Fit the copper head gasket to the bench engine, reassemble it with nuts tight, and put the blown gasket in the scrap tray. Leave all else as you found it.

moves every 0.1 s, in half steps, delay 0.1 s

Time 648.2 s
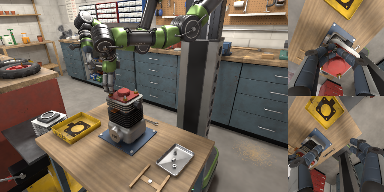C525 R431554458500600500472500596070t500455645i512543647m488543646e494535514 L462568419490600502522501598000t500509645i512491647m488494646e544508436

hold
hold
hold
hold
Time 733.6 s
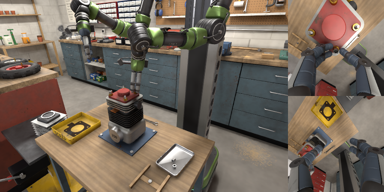C525 R431535457500600500472500596070t500455645i512543647m488543646e494517514 L489568421486599499497500600018t500518646i512483647m488483647e573513444

L497498503503374492500
L498498501506370493500t500499500
L497498499508370494500
L497498497509370496500
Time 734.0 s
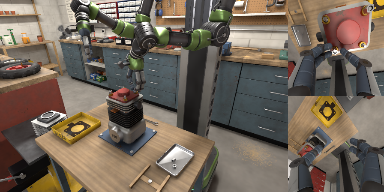C525 R431535458500600500472500596070t500455645i512543647m488543646e494517514 L488568421495600494433501574019t500519646i512482646m488483647e580516449

L498498496508378499500
L499496498506410500500
hold
Lt500502500
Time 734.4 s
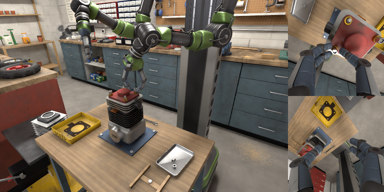C525 R431535458500600500472500596070t500455645i512543647m488543646e494517514 L488568421500600497402501521017t500517645i512482646m488483647e585518453

Lt500503500
hold
L499496498t500505501
hold
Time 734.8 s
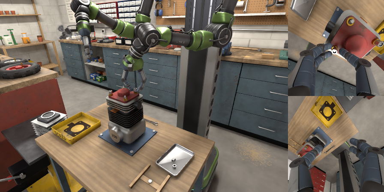C525 R431535458500600500472500596070t500455645i512543647m488543646e494517514 L488568421500600497401501517016t500516644i512482646m488483647e585519453

L499494498501482502500t500498501i500505500m500505500
L500494496503446503500
L500494494503428503500t500497501i500505500m500505500
L501496497503442503500t500496501i500505500m500501500
Lt500496500i500505500
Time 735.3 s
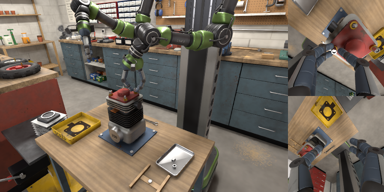C525 R431535458500600500472500596070t500455645i512543647m488543646e494517514 L488567420500600499400500496010t500513645i512486646m488486647e586519454

L503498501500494500500t500495500i500505500
L503498501497522499500i500501500m500502499
L502498504495564498500t500497498i500502498m500505498
L502500504491602499500t500493496i500506497m500509497
